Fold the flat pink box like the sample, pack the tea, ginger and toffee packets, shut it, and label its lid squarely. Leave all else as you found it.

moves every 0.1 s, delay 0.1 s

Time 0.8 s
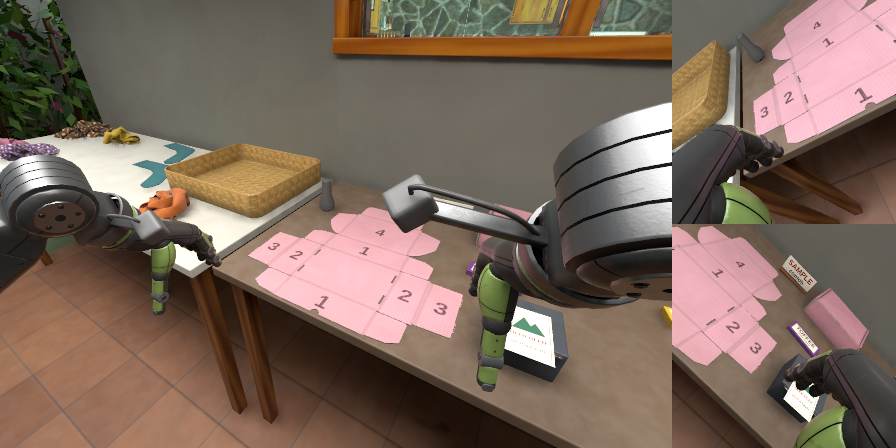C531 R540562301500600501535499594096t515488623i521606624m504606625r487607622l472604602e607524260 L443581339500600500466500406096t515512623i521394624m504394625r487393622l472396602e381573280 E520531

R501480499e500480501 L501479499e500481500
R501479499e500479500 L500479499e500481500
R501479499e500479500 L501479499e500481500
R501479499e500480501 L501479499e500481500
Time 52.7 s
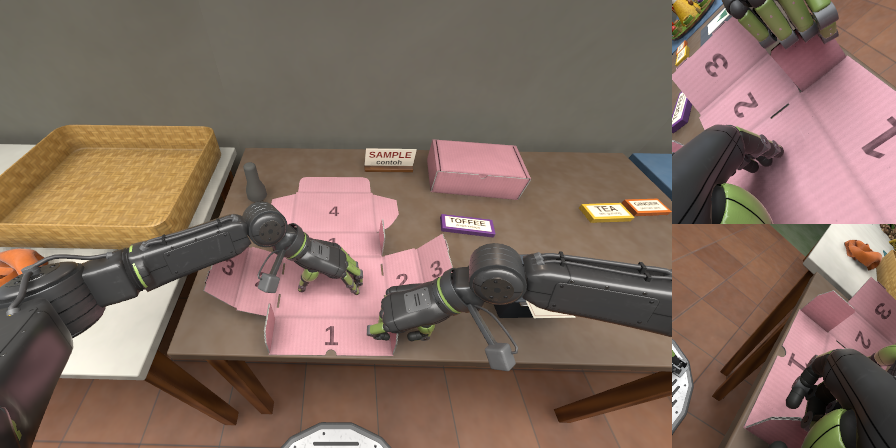C549 R530635300500600501400500501015t517526607i517568607m506543570r490540566l478539560e622572273 L497644330502600500400502500096t515512623i521394624m505394625r487393621l472395602e410590293 E500549

Ri500495501 L499509498
Ri500495501
Rt501501500i501495500 Lm499498501
Rt501502500i501494500
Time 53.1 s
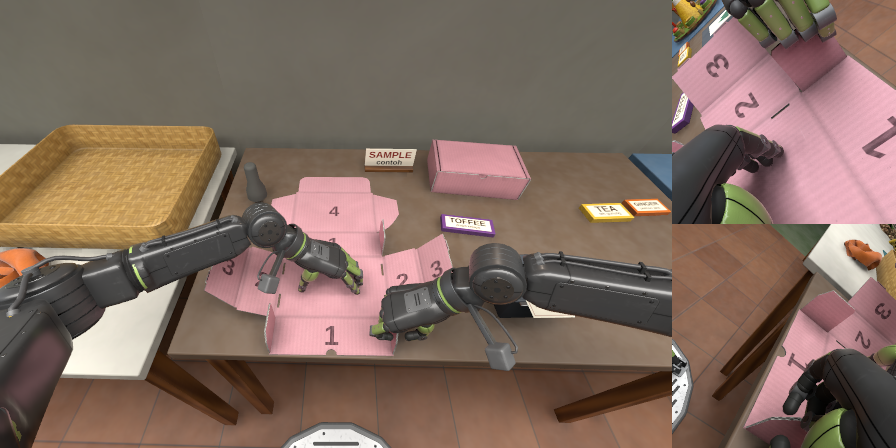C549 R530635300500600501400500501008t517529607i518562608m506543570r490540566l478539560e622572273 L497644330503600501400503500096t515513623i521394624m505394625r487393621l472395602e410590293 E500549

Rt500503500i501494500 L499508498499501503500t500499500
Rt500504500i501495500 Lt500498500m498498501
Rt500504500i500499500 Lt500497500
Rt500504500i500500499 Lt500496501m499497501
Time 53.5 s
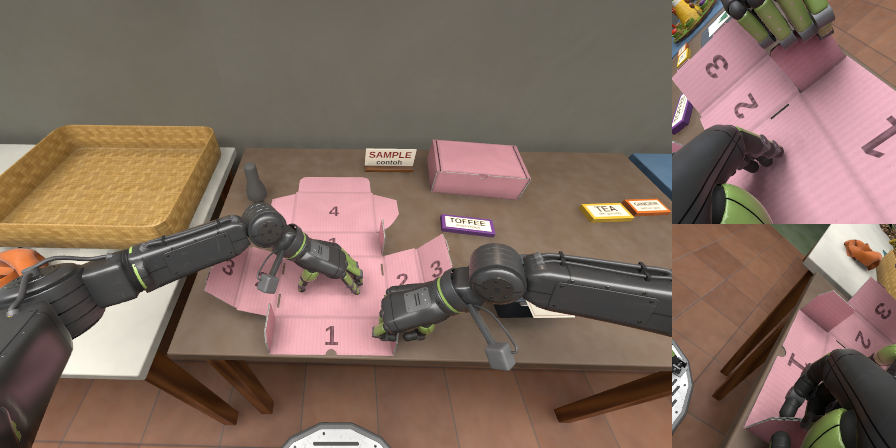C549 R530635300500600501400500501002t518533607i519557609m506543570r490540566l478539560e622572273 L497644330503600501400503501096t515513622i521394624m504394625r487393621l472395602e410590293 E500549

Rt500503500 Lt500495501
Rt500503499
Rt500503500
Rt500503500
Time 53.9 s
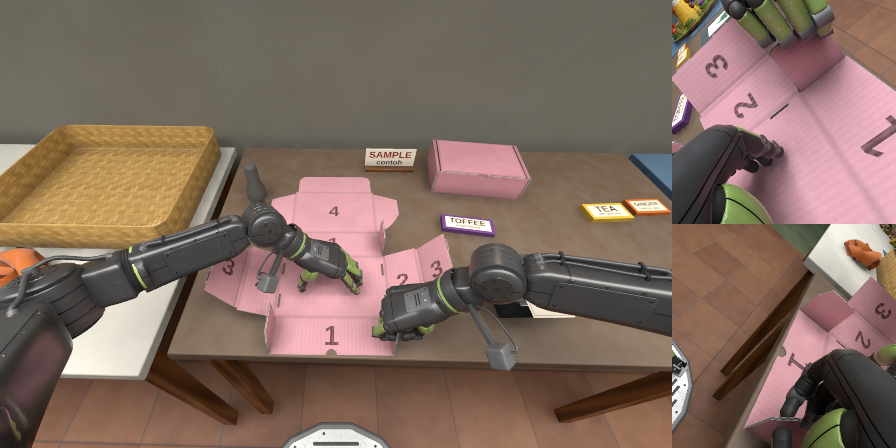C549 R530635300500600501400500501000t518538606i519558608m506543570r490540566l478539560e622572273 L497644330502600501400502501096t515511622i521394624m504393625r487393621l472395602e410590293 E500549

Lm499498501
Rt500503500
R502504500t500504500
R502502502
R502499505499500500500t500501498i500497498m500501504r500500499
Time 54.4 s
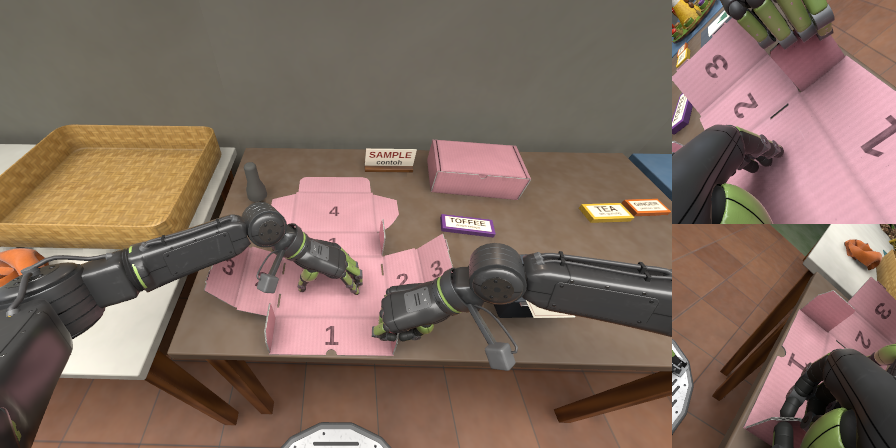C549 R530635300500600501400500501000t518541607i519558608m506543570r490540566l478539560e622572274 L497644330502600501400502501096t515511622i521394624m504394625r487393621l472395602e410590293 E500549

R501496509t501506495i502491495m500501501r500500497l501500498
R501494512t502512491i503486492m500500498 L500509499
R501493514t502514490i503486491m500500497r500500497l501500497
R501493515i503485491m500500497r500500497 Lt499496501
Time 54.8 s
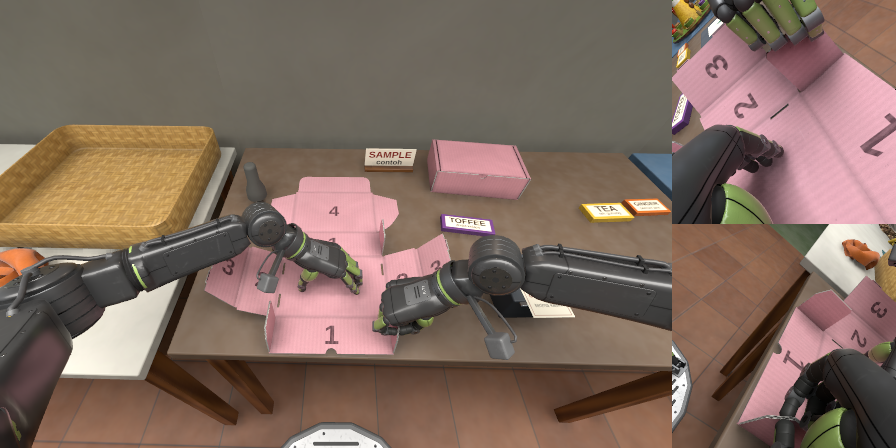C549 R531633303500600500400500501000t518542605i519556607m507543571r490540564l479539558e621571275 L497644330502600501400502501096t516511622i521394624m503394625r487393621l472395602e410590293 E500549

R500493516m500500497r500500497l501500497
R500494516m500500497r500500497 Lm501498501
R500496516m500500497r500500497l500500498 L499509497
R500497515m500500497r500501497l500500498 Lm503499501
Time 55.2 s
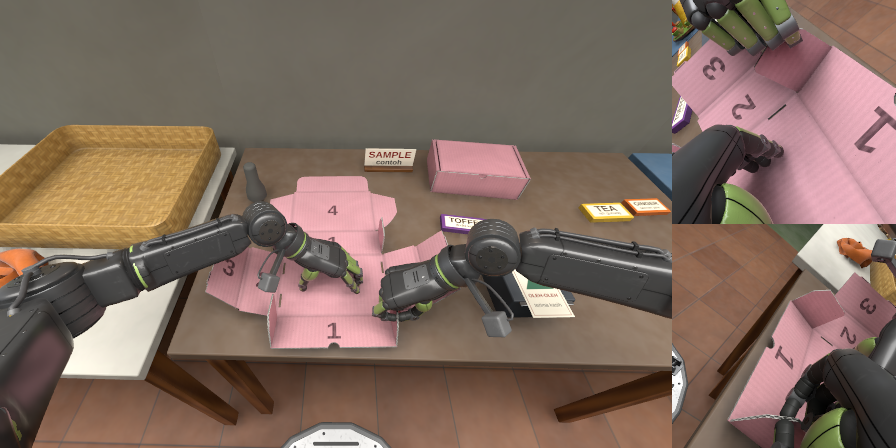C549 R530631309500600500400500501000t518542605i519556607m507543567r490540560l479539555e620570277 L497644330502600501400502500096t515510623i521394624m502393626r487393621l472395602e410590293 E500549

R501499515
R501500514m500501498r500501498l500501498 Lt500498500
R501502514 Lm504499500
R501503514 Lm504500500
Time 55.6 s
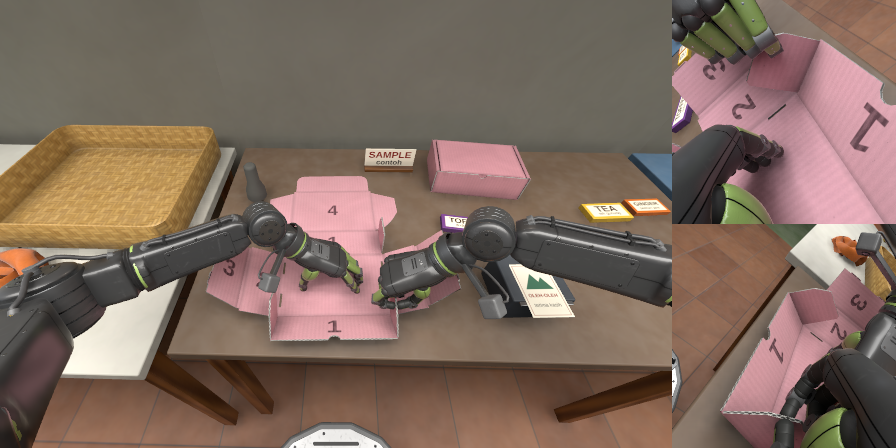C549 R530630314499600500400499501000t519542605i519556607m507544564r490541557l479540552e618571279 L497644330502600501400502500096t515509623i521394624m502392626r487393621l472395602e410590293 E500549

R502504514t501514491m500501499r499501499l500501499e496498506
R501506513 Lm504502501
R501507512
R502508511t501514492r500502499l500501499 Lm503503501
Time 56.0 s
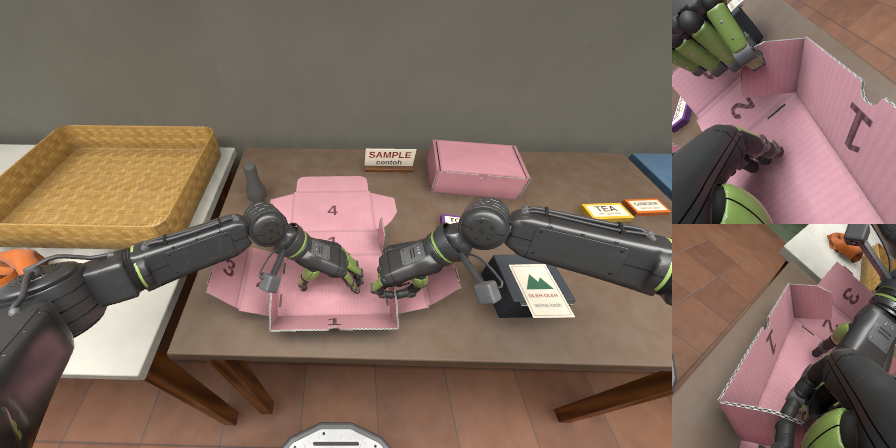C549 R530630319499600500400499501000t518542605i519556607m507545563r490541556l478541551e617570282 L497644330502600501400502500096t515509622i521394624m504391625r487393621l472395602e410590293 E500549

R501507510
R501508509 Lm501504501
R501509509
R501510509 Lt500498501m501505502
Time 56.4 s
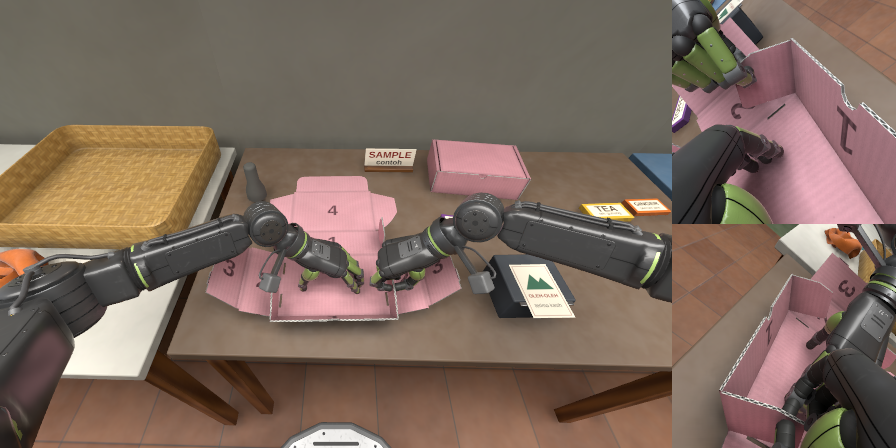C549 R530632323499600500400499501000t518542605i519556607m507545563r490543556l478542550e615571283 L497644330501600501400501500096t515510622i521394624m505391625r487393621l472395602e410590293 E500549

R501511508
R501511507 Lm501506502
R501511505
R500509503
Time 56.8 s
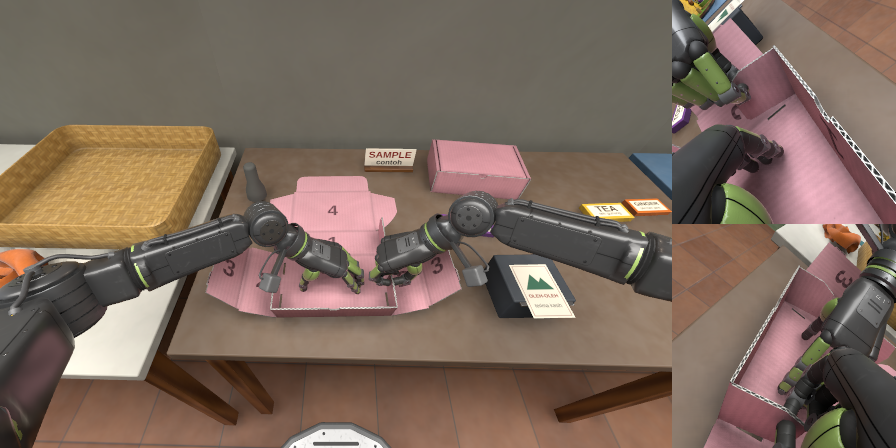C549 R531635328499600500400499501000t517542605i519556607m507545563r490543556l478542550e613573285 L498644330502600501400502501096t516510623i521394624m505392625r487393621l472395602e410590293 E500549

Lm500506502
hold
Lm500506502
Lm500507502
hold
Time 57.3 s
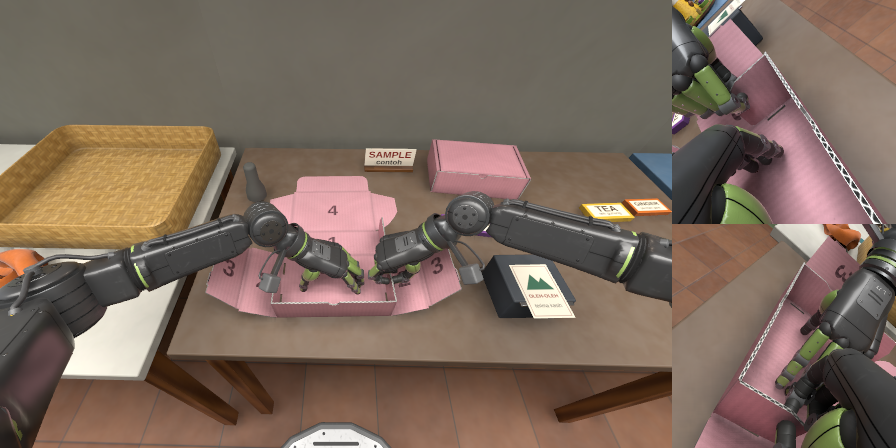C549 R530636329499600500400499501000t517542605i519556607m507545563r490543556l478542550e612573285 L498644330502600501400502501096t515510623i521394624m504392625r487393621l472395602e410590293 E500549

hold
Lm500507502
Rt503512493i503487492
Rt501505497i501494497 Lm500508502
Rt500499500i500501500
Rt500497500i500503500
Rt500495501i499505500
Rt499485501i498513500m500499505r500498504l500498503 Lm500509502
Rt500487502i499510501l500499503
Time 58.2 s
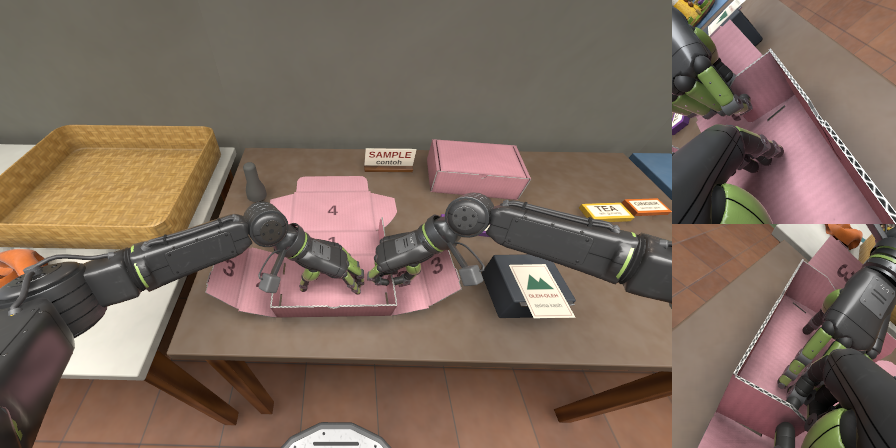C549 R531636328500600500400500501000t517538605i518560607m507545562r490543556l478542550e612574285 L498644330502600501400502501096t515511623i521394624m504393625r487393621l472395602e410590293 E500549

Rt500490502m500499511r500498507l501498506
Rt501496500i500502500m500499508l501499503
Rm499498510r500499504
Rt500499499m499500510r500500502l500500502
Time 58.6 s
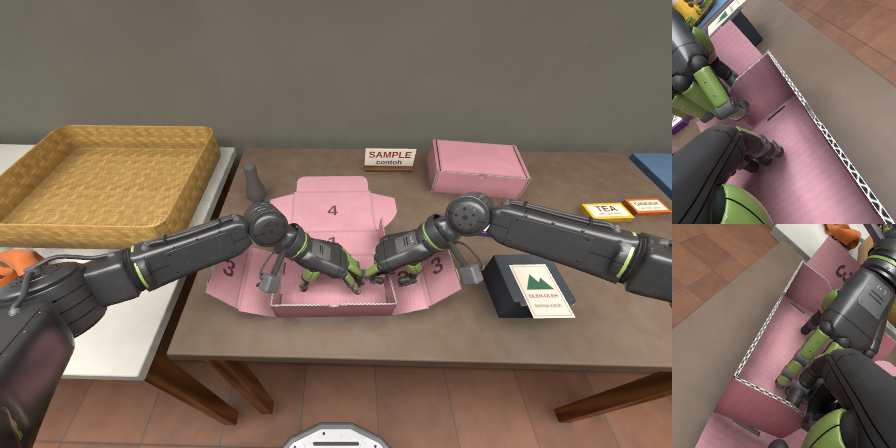C549 R530636329499600501400499501016t517525607i517569608m507543570r490540563l478540556e612573285 L498644330502600501400502501096t515511623i521394624m504393625r487393621l472395602e410590293 E500549

Rm499501509r500500502 Lm501510502
Rm500503508r500500502
Rl500500502
R501504495
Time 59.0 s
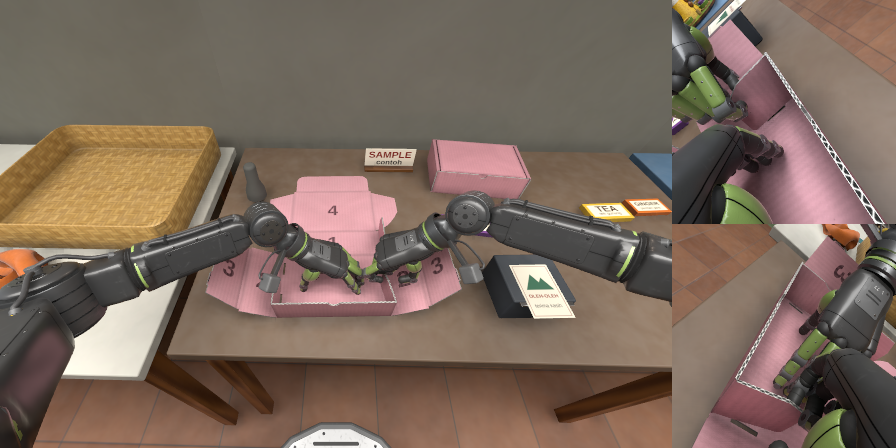C549 R530635329499600501400499501017t517525606i517569607m506544578r490540565l478540558e612573285 L498644330502600501400502501096t515511623i521394624m504393625r487393621l472395602e410590293 E500549

R501490496m500500501l501500501
R501473497
R500469511m500499498 Lm500510502
R499478526500499499500m500499496
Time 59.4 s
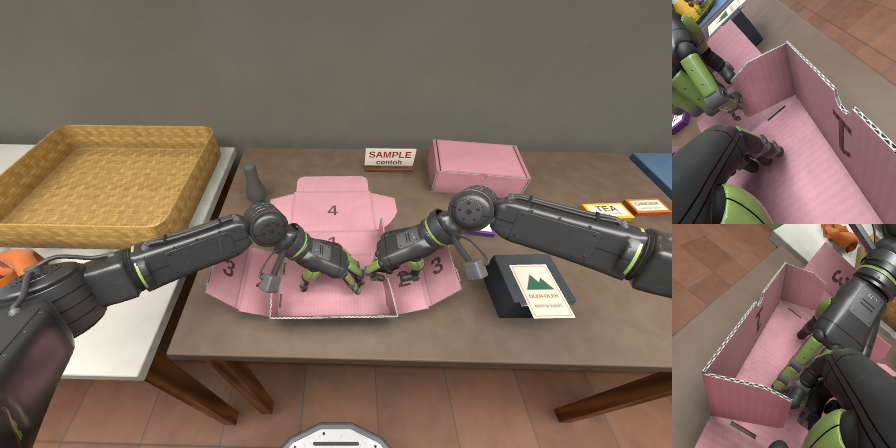C549 R531627330500600500400500501017t517525606i517569607m506544579r490540566l479540559e612570286 L498644330502600501400502501096t515511623i521394624m504393625r487393621l472395602e410590293 E500549

R499489540m500499495e480495521 Lm500511502
R499495550500499500500e473498524
R500499553500499500500e467502525
R500499553e463501525
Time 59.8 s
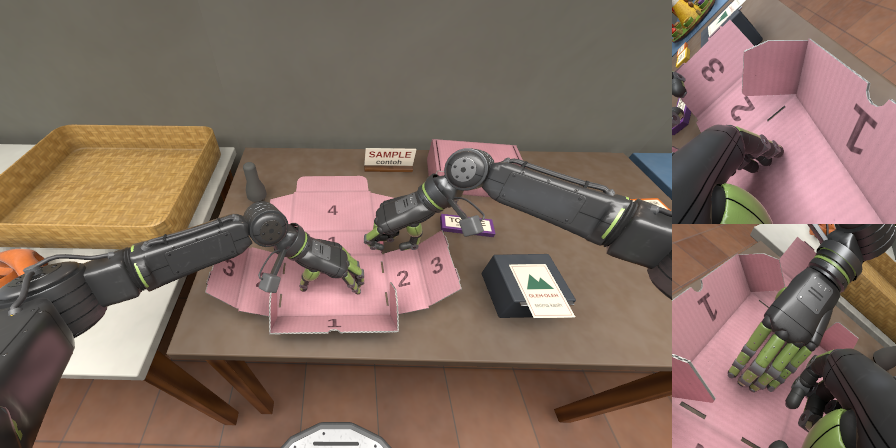C549 R531624350500600499400500499017t517525606i517569607m506543575r490540566l479540559e601570295 L498644330502600501400502501096t515511623i521394624m504393625r487393621l472395602e410590292 E500549

R500503549501499500500e460501524
R500507542
R500507525
R500503509
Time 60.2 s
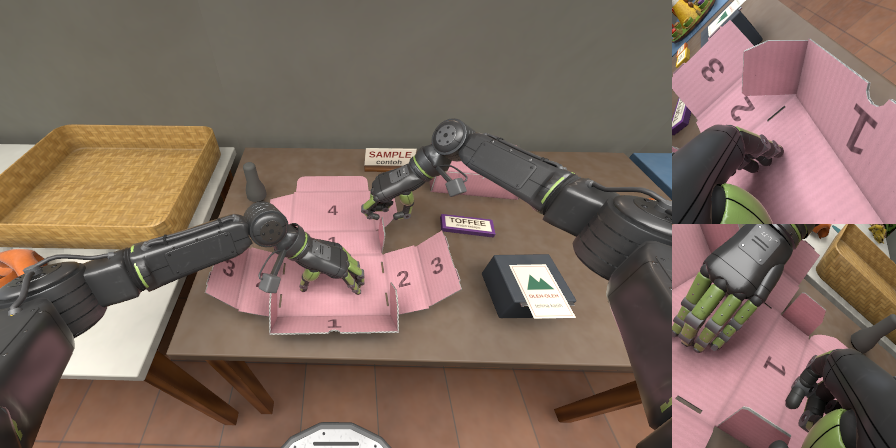C549 R531626366499600499400499498017t517525606i517569607m506543575r490540566l479540559e586570304 L498644329502600501400502501096t515511623i521394624m504393625r487393621l472395602e410590292 E500549

Lm501511503
hold
hold
Lm501512502
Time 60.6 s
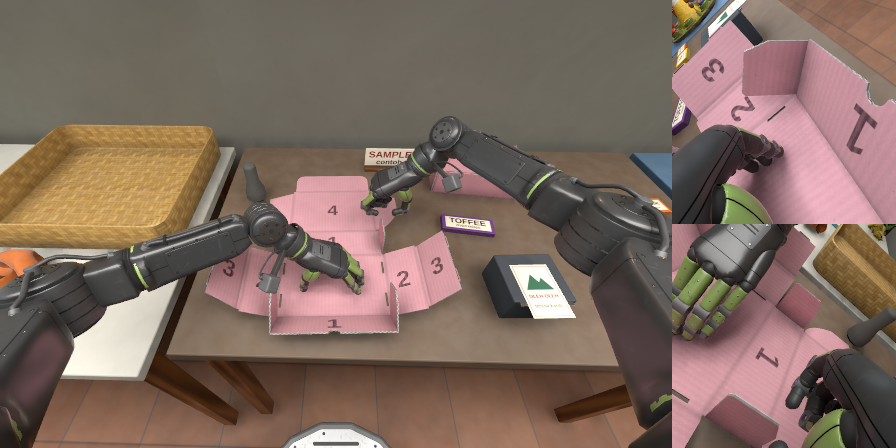C549 R531627368500600500400500498017t517525606i517569607m506543575r490540566l479540559e586570304 L498644330503600501400503501096t515511623i521394624m504393626r487393621l472395602e410590292 E500549

hold
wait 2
R500508499
R500518499
R499523499
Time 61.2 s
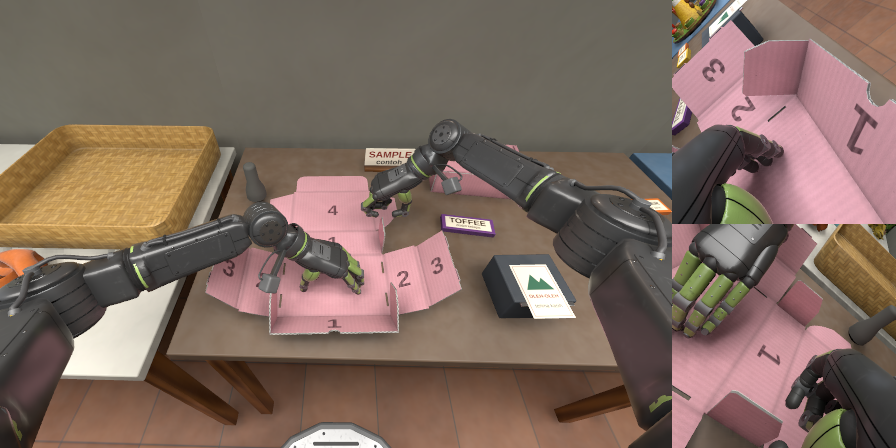C549 R531631368500600500400500498017t517525606i517569607m506543575r490540566l479540559e585572304 L498644330503600501400503501096t515511623i521394624m504393626r487393621l472395602e410590292 E500549

R499521499500500499500
R499512499 Lm500512501
hold
hold
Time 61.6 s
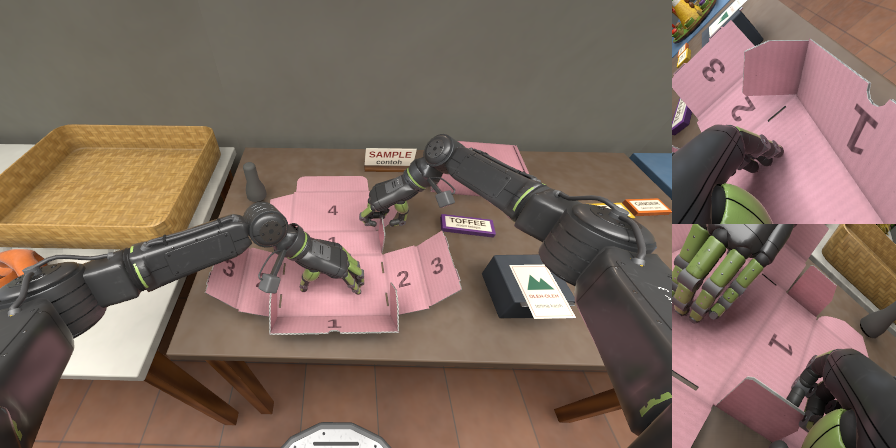C549 R531636368500600500400500498016t517525606i517569607m506543574r490540566l479540559e582575304 L498644329502600501400502501096t515511623i521394624m504395625r487393621l472395602e410590292 E500549

hold
Lm500510502
Rt500505500i500495500
hold
Ri500495500 Lm500509502
Ri501495500
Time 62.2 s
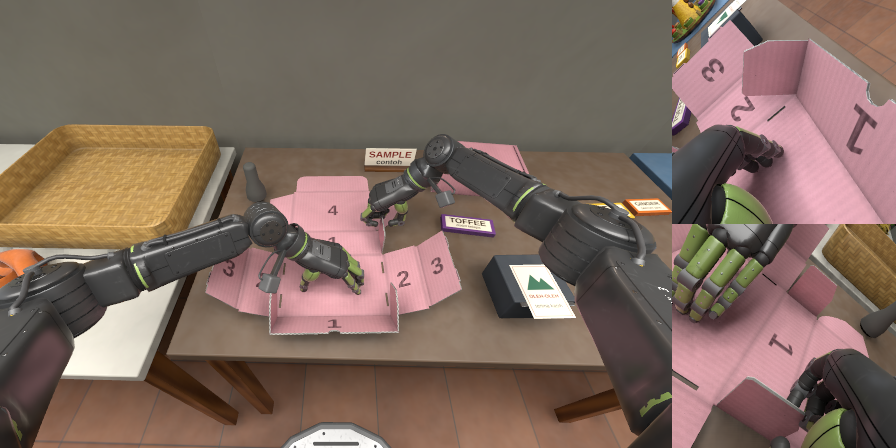C549 R531636368500600500400500498010t517529606i518565608m506543574r490540566l479540559e583575304 L498644329502600501400502501096t515511623i521394624m504395625r487393621l472395602e410590292 E500549

Ri500495500
R500500499t501502500i501495500 Lm500508502
Rt500503500i500495500
Rt500504500i500495500 Lm500508503
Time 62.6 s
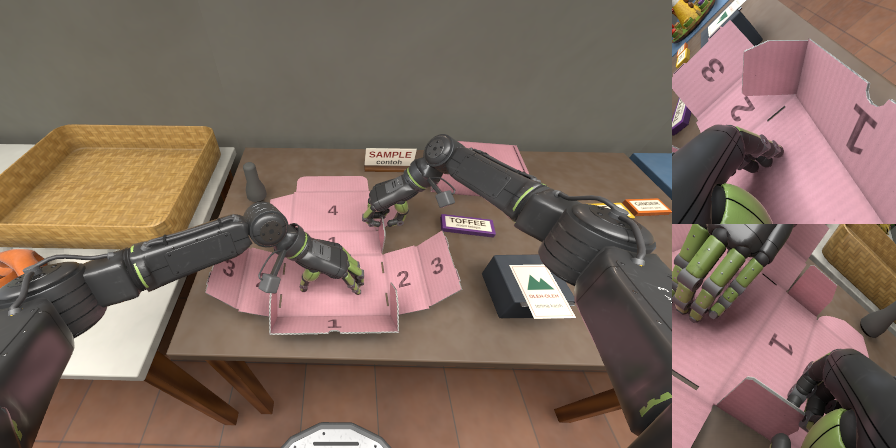C549 R531636368500600500400500498005t518531606i518559608m506543574r490540566l479540559e582575304 L498644329502600501400502501096t515511623i521394624m504395625r487393621l472395602e410590292 E500549

Rt500504500i500497500
Rt500503500i500501500 Lm500507503
Rt500503500 Lt501498500
Rt500503500 Lm500507502
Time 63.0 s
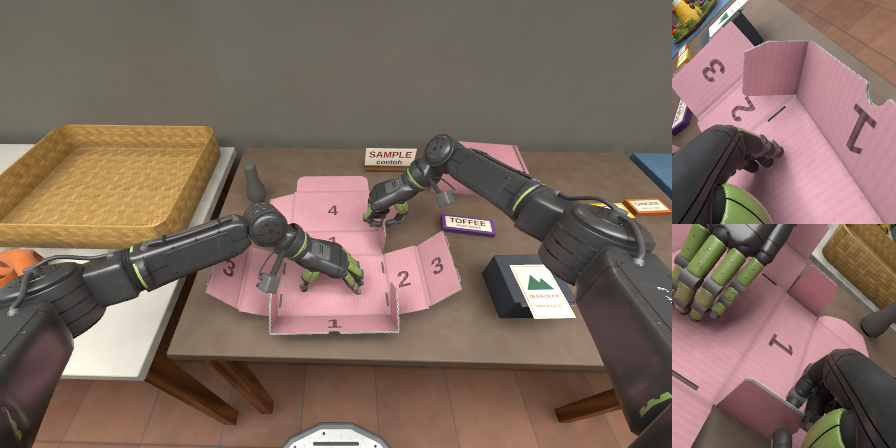C549 R531636368500600500400500499000t517535606i518559608m506543574r490540566l479540559e583575304 L498644329503600501400503501096t515510623i521394624m504395626r487393621l472395602e410590292 E500549

Rt500503500
Rt500503500 Lt501497501m500507501
Lt501498501
Rt500503500 Lm500506501
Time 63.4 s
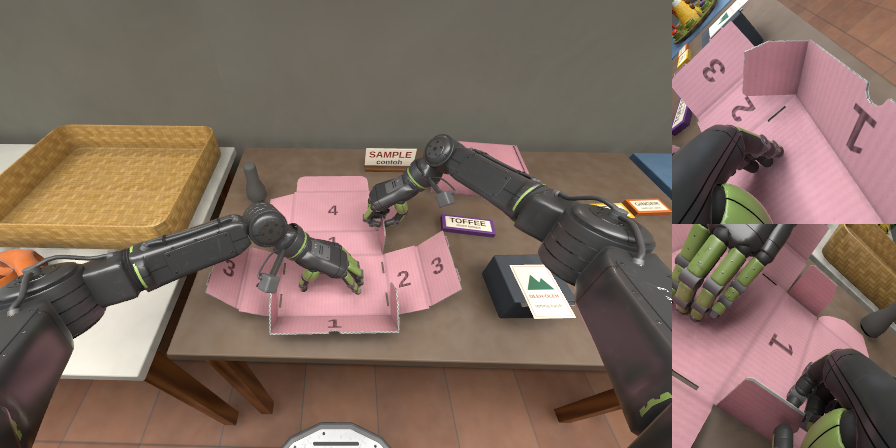C549 R531636368500600500400500498000t517539607i518559608m506543574r490540566l479540559e582575304 L498644329503600501400503501096t515511623i521394624m504395626r487393621l472395602e410590292 E500549

Rt500503500
Rt500503500
Rt500501499i500497499 Lm500505501
Rt501506496i502491496m500500498r500500498l500500499
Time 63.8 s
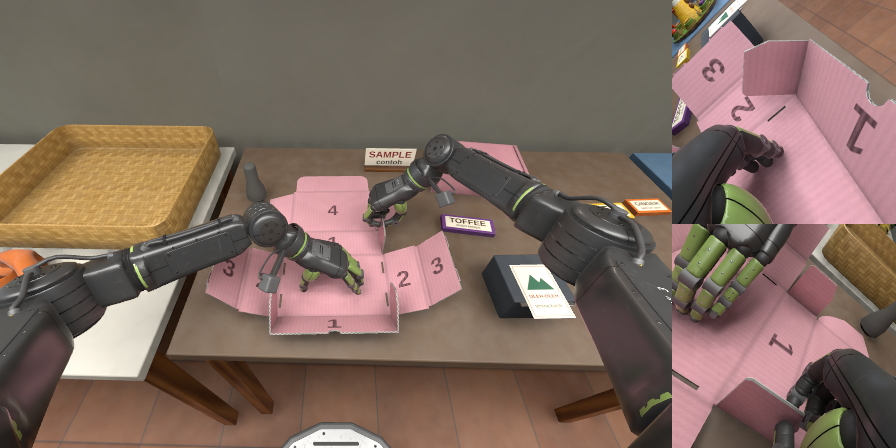C549 R531636368500600500400500498000t517542606i518559608m506543574r490540566l479540559e582575304 L498644329502600501400502501096t515511623i521394624m504395625r487393621l472395602e410590292 E500549

Rt502512492i503486492m500500497r500500497l500500497
Rt502514490i503485490m500500497 Lm500505502
Ri503486491m500500497r500500497l501500498 Lm500504502
Rt502514491m500500497r500500497l501501498
Ri503485491m500500497l501501498 Lt501498500
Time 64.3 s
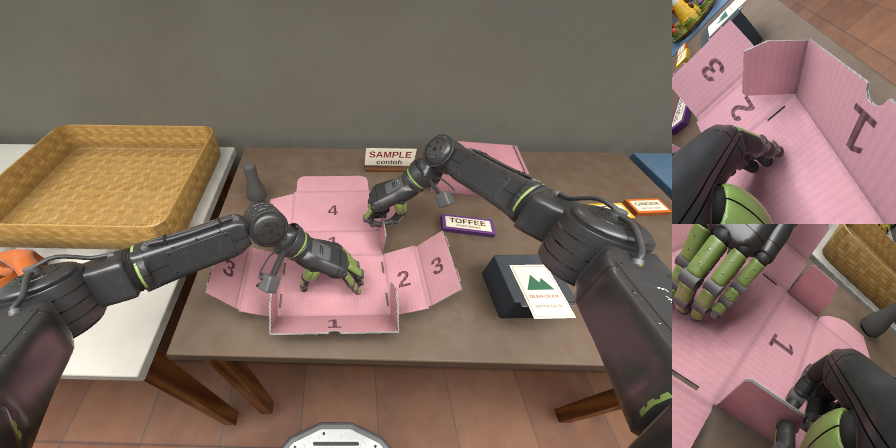C549 R531636368500600500400500498000t517542605i519557608m506543569r490540562l479540556e583575304 L498644329502600501400502501096t515510623i521394624m504394625r487393621l472395602e410590292 E500549

Rt502513492i503486492m500500497r500500497l500500498
Rt502509494i502490494m500500497l500500498
Rt502510493i502489493m500500497r500501497l500500498
Rt502511493i502488493l500501498 Lt501498501
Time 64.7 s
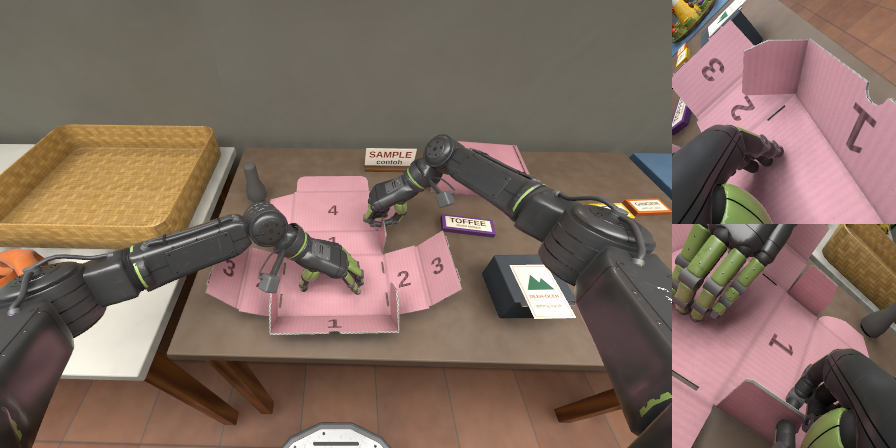C549 R531636368500600500400500498000t517542606i519556608m506543565r490540559l479540553e583575304 L498644329502600501400502501096t515510623i521394624m504394625r487393621l472395602e410590292 E500549

Rt501507496i501492496m500501498r500501498l500501498
Rr500501498
Rt501509495i499490494m500501499l500501499 Lt501498500m499504501
Rt502507496i502492495m500501499r499501499
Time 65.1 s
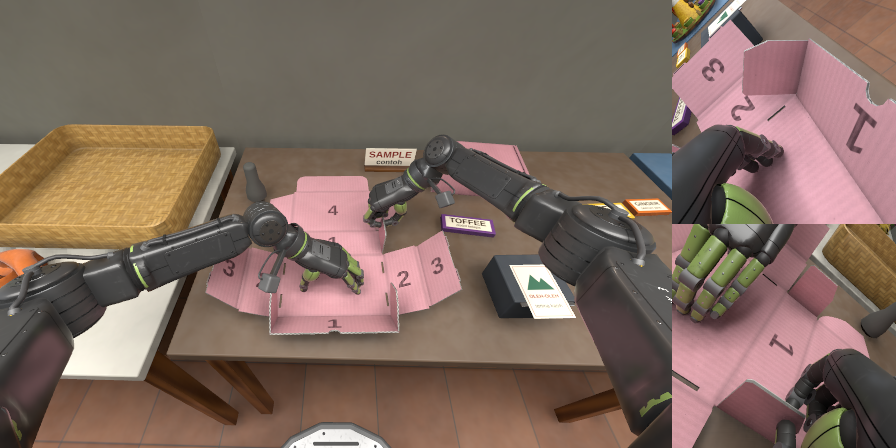C549 R531636368500600500400500499000t517542606i519556608m506544563r490541556l478542551e583575304 L498644330502600501400502501096t515510623i521394624m504394625r487393621l472395602e410590292 E500549

Rt502506496i501493495r499502499
Rt501508495i499491494
Rt502509495 Lm500504502
R500499499t502506496i501493496
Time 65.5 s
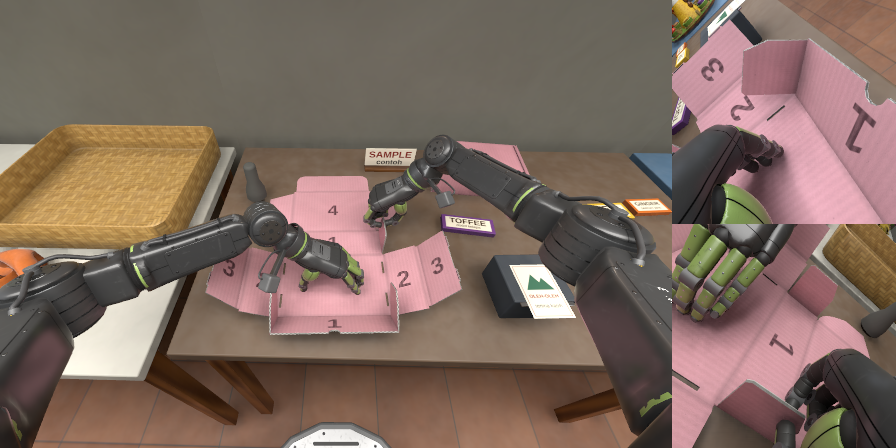C549 R531637368500600500400500498000t517542606i519556608m506545563r490543555l478542551e583575304 L498644330502600501400502501096t515510622i521394624m504394625r487393621l472395602e410590292 E500549

R500497497501500500500
R501495495
R501492492502500500500
R500491489502500500500t502508496i502492496
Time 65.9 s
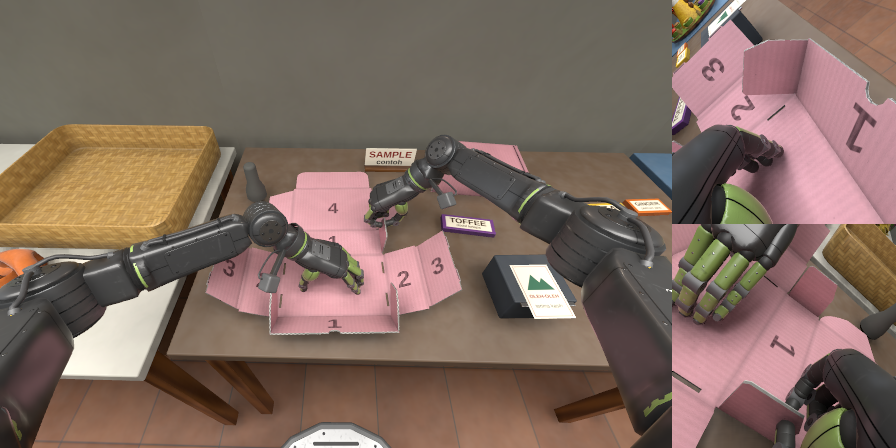C549 R531635366501600502400501499000t517542605i519556608m506545563r490543555l478542551e586575302 L498644329502600501400502501096t516510622i521394624m504394625r487393621l472395602e410590292 E500549

R500491486502500500500t502509495i502491495
R500491485502500500500t502511493i502489493e518495492 Lm499503502
R500492485502499501500t503512492i502487491e517494492
R500493484502499501500t503514491i502486490
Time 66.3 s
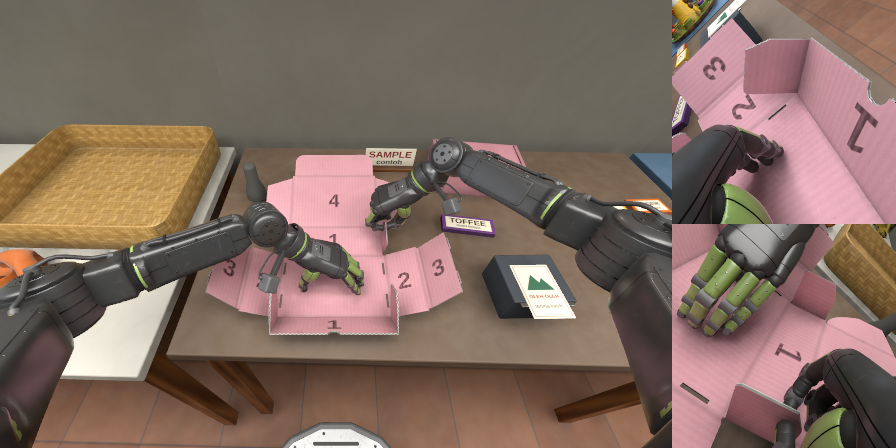C549 R531632361500600505400500499000t517542606i519556608m506545563r490543555l478542551e594573299 L498644329502600500400502502096t515510622i521394624m505394626r487393621l472395602e410590292 E500549

R499494484502500500500t503515490i502485489 Lm498504501
R499495485502500500500 Lm497504501
R499497485t503516490i503484489
R499498486501499500500
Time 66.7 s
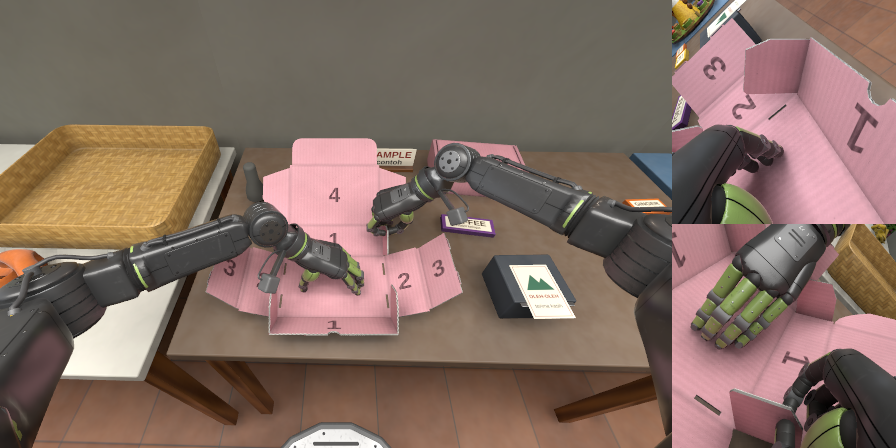C549 R531630356500600509400500499000t518542606i519556608m506545563r490543555l478542551e600572296 L498644329502600500400502502096t515510622i521394624m505394625r487393621l472395602e410590292 E500549

R499499486502499500500 Lm497504501
R499500486
R499501486501500500500 Lm496504501
R500502486501500500500 Lt502498501
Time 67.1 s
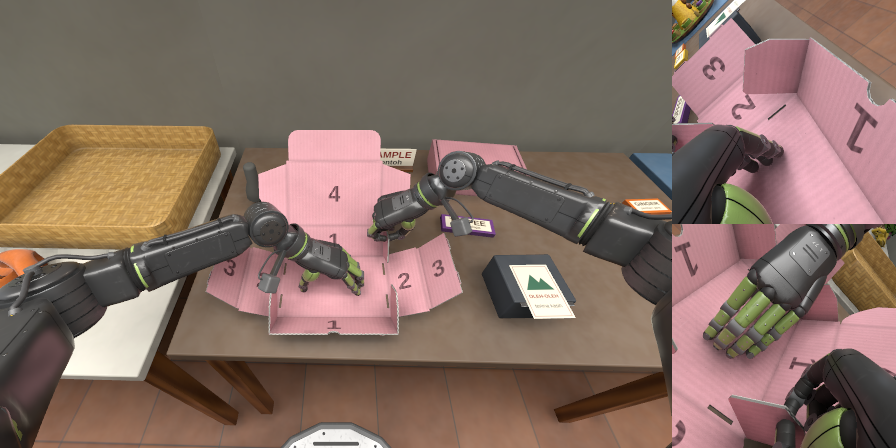C549 R531630351500599512400500499000t517542606i518556608m506545563r490543555l478542551e604572293 L498644329502600500400502502096t515510622i521394624m505394625r487393621l472395602e410590292 E500549

R500503486501500500500 L497509499
R499504486501499500500
R499505487501499500500
R500506487501500500500 Lm496503502
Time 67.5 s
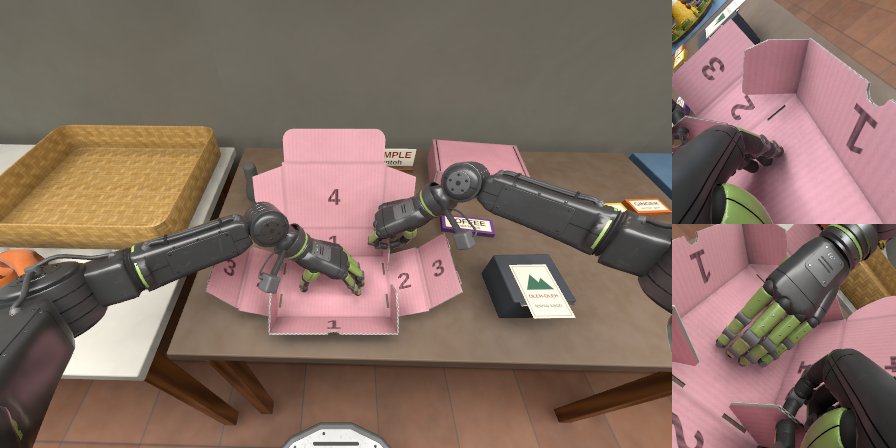C549 R531631347500599514400500498000t518542606i518556608m506545563r490543555l478542551e607573290 L498644329502600500400502502096t515510623i521394624m504394625r487393621l472395602e410590293 E500549

R500506487501500500500
R499507488501500500500 Lt503498500
R500508489501500500500
R500508489501500500500
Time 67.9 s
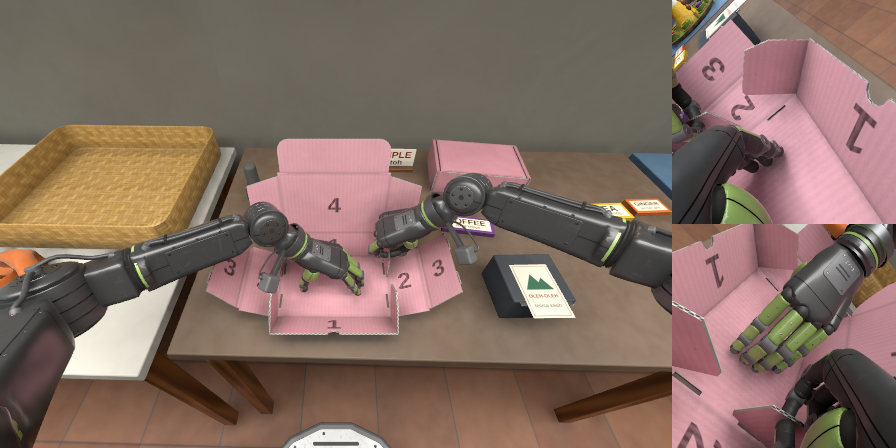C549 R531634343500599517400500499000t518542606i518556608m506545563r490543555l478542551e610573288 L498644329502600500400502503096t515510622i521394624m504394625r487393621l472395602e411590293 E500549

R500508490501499500500
R500508491501499500500e503500497
R500508492501500499500
R500507493
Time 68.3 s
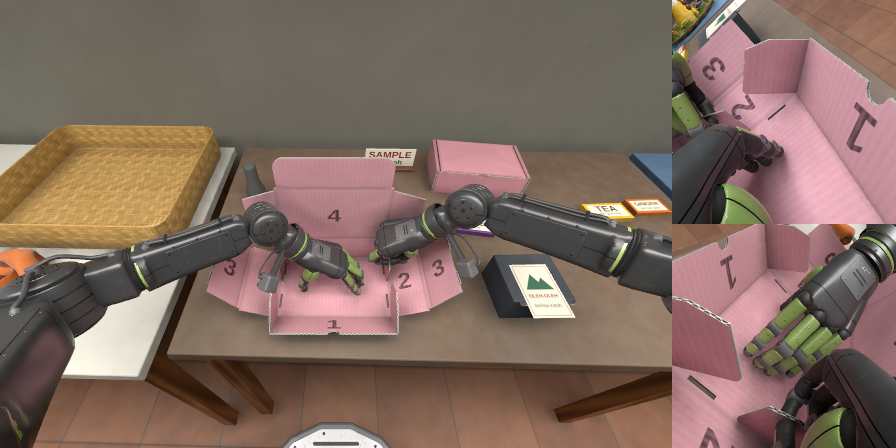C549 R531635341499598520400500499000t517542606i518556608m506545563r490543555l478542551e611573286 L498644330502600501400502502096t516510622i521394624m503393625r487393621l472395602e411590293 E500549

R500507493
R500507494 Lm499504502
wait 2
Lm500504502
Lm500504501
Lt501498501
hold
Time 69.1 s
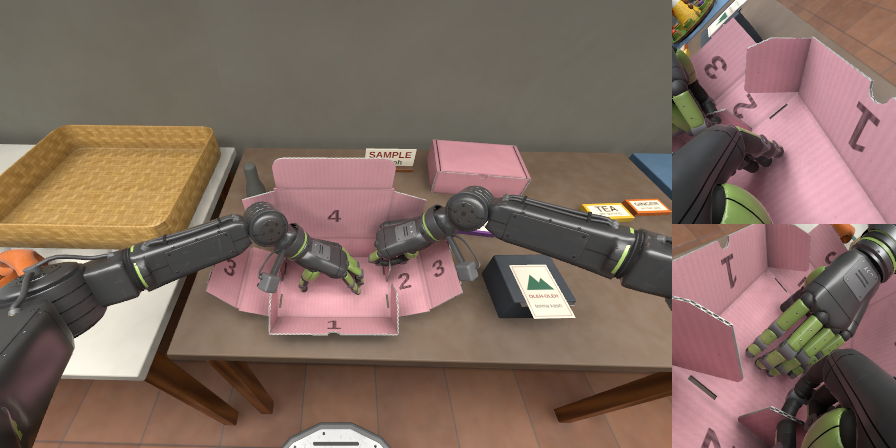C549 R531636340500598520400500499000t517542606i518556608m506545563r490543555l478542551e611573286 L498644330502600501400502502096t516510622i521394624m503394625r487393621l472395602e410590293 E500549

L497508497
L496497497m500503501
L496482498499499502500t501498500
L494467499t499501500m501503501e492482505
